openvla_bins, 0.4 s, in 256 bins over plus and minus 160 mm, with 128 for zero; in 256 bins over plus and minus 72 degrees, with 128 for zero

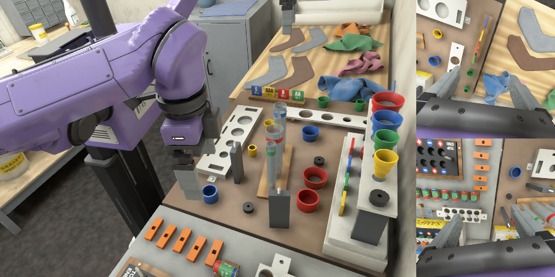R -12 51 461, 16 76 63, 20 -65 74, 94. L 259 -367 877, 16 76 63, 32 -64 70, 93. Base. Camera 583, -16 -76 -63

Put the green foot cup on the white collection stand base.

128 128 128 128 128 128 255 165 159 125 126 136 124 120 128 128 128
